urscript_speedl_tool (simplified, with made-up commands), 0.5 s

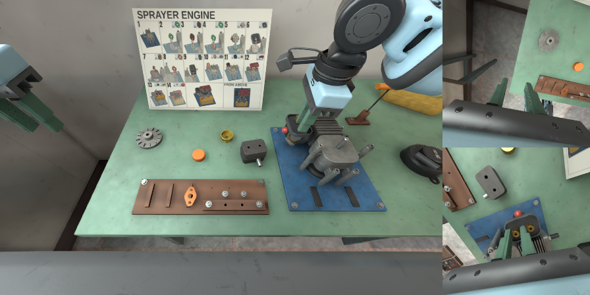R 196 286 277, 0 100 0, 13 0 99, 18. L -319 211 202, 0 100 0, 100 0 0, 36. Base. Head 0 54. Camera 400, 0 81 58, 100 0 0

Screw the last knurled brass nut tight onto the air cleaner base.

right: speedl(in_tool([0.000, 0.000, 0.000, 0.01, 0.01, -2.07]), a=5)
right: rq_move(214)
left: speedl(in_tool([0.000, 0.000, 0.000, 0.00, 0.00, 0.00]), a=5)
left: rq_move(172)
set_base([0.000, 0.000, 0.000])
set_head([0.00, 0.00])
